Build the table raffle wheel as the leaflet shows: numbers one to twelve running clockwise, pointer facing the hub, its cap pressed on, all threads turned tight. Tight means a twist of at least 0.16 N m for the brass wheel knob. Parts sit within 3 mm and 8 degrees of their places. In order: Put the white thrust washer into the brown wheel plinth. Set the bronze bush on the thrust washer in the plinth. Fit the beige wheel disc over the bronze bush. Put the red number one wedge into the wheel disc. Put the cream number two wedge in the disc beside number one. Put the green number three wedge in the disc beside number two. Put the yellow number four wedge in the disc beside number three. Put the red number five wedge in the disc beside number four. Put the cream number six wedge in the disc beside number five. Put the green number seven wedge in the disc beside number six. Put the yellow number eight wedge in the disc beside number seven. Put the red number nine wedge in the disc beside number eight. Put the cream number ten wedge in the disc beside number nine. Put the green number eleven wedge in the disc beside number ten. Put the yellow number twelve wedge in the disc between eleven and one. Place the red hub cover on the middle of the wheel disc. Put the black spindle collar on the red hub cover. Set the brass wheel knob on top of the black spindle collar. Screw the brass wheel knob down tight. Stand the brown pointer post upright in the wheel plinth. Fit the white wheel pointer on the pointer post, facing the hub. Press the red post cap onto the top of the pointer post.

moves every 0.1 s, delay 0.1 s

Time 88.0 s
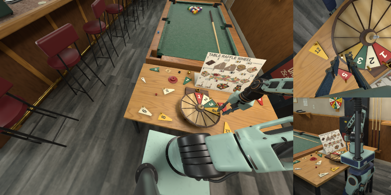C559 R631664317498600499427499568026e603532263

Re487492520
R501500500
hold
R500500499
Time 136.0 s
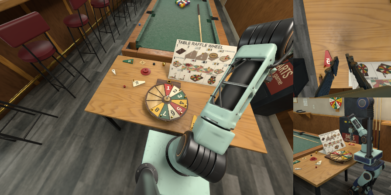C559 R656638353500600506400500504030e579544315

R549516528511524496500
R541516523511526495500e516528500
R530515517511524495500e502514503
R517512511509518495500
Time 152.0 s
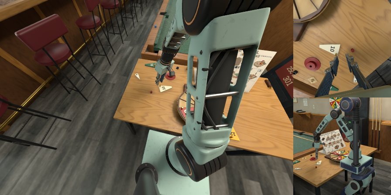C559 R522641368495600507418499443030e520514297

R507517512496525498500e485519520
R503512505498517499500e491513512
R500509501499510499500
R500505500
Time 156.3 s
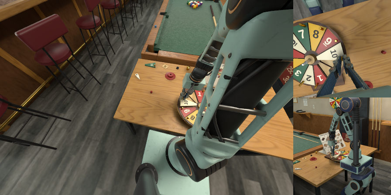C559 R557642333498600500403498523008e529506282

hold
hold
hold
R500504501500501499500
R500507501
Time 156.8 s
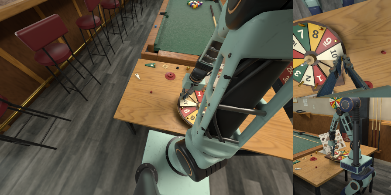C559 R557642333498600501403497523008e529506283

R499508501
R499507500501500500500
R500506500
R501505500
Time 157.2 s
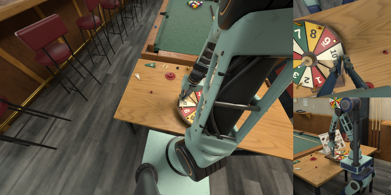C559 R557645334498600501403498524008e529507285

R500504500
R500503500
hold
hold
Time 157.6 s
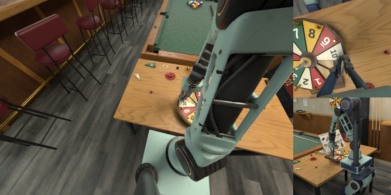C559 R557647334498600502403498524008e529508287

R500500500
hold
R500500500500500500517
hold
hold
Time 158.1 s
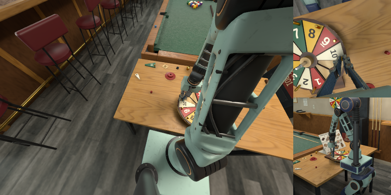C559 R557647334499600502403498524009e529508287

hold
hold
hold
R499488500500501500500
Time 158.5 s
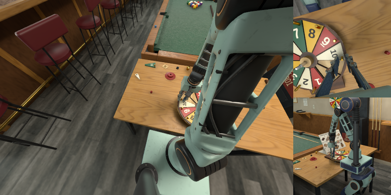C559 R557647334499600502403498524026e529508287

R498476504499503500504
R491476522498509500500
R484484542497516501500
R479492554497519501500
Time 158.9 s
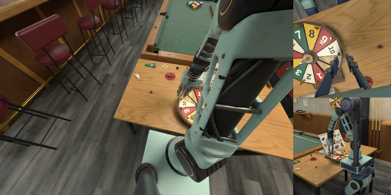C559 R554638340498600500406498533030e527507284

R477496558498520501500
R476499559498520501500e477528540
R476501560498520502500e479532541
R476503560498521502500
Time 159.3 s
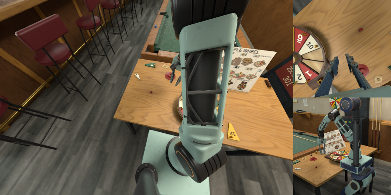C559 R545636366496600496420500560030e518516300

R477504558499522503500
R477505559499524503500
R476506560499526504500
R476508560500529504500
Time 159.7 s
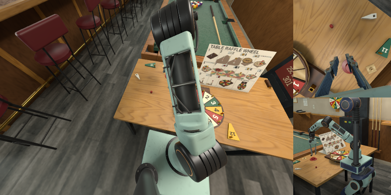C559 R534638392491599494446501584030e513533317

R478509559500532504500
R478510559501537506500
R478513557501541507500
R481513551502544507500
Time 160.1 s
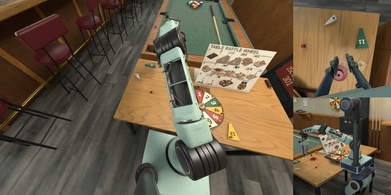C559 R524642417483598498495501600030e518555332

R484514543503544507500
R490511531505539506500
R495510520505532505500
R499507510504521503500e486492496
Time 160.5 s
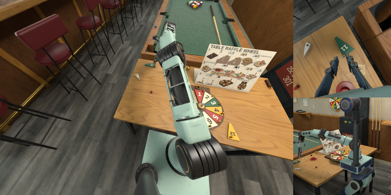C559 R518648433478597513552501585030e523569338

R501506505502512502500e489496495
R501504502501505501500
hold
R501500500
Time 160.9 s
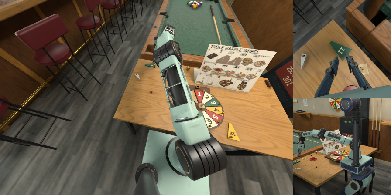C559 R518650435477596519565501576030e519567337

hold
hold
hold
R501507499
R501515498
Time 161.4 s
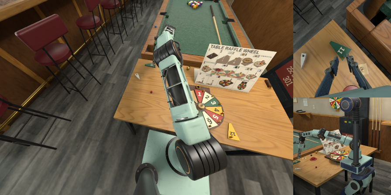C559 R518650435477596519565500576030e519567337

R501519498
R501519499
R500514500501500500500
R500509500
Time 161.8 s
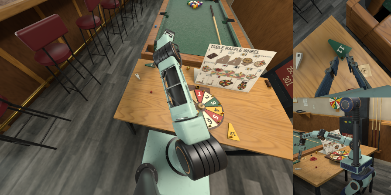C559 R518657434477596519565500576030e518570337

R500504499
hold
hold
R500500500500500500470
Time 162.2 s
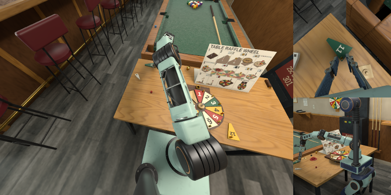C559 R519660434477595520565500576030e518570337

hold
hold
hold
hold
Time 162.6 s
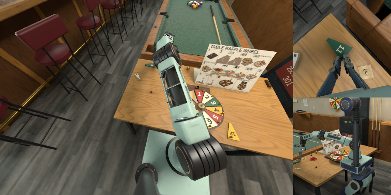C559 R519660434477595520565500576009e518570337

hold
hold
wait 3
R500487499500496500500
R502474496500490499500
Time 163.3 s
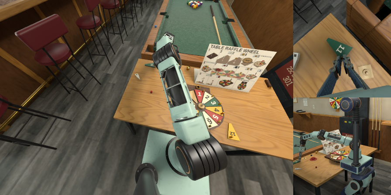C559 R519660434477595519565500576008e518570337

R508463485500480499500
R515461474499471500500
R521461464499466501500
R525465456499464500500
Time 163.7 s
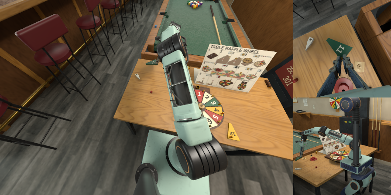C559 R523644426473596511535499594008e521560335

R528469452499464499500e508468486
R528473450498464499500e506472486
R529478449498465500500e507473485
R531480447498464500500
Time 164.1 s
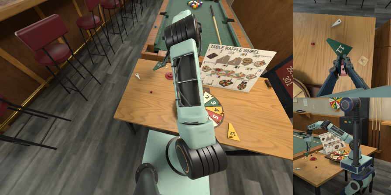C559 R535631405472596496481498598008e525545328

R531484446499464500500
R531487447499464499500
R532490446498463499500
R533494445498461499500
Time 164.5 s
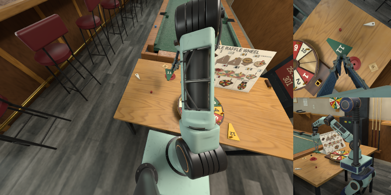C559 R548624381478596483433498574008e528532319

R533500445499460500500
R531506447499459500500
R527516454499461499500
R523525461499463499500e499491488
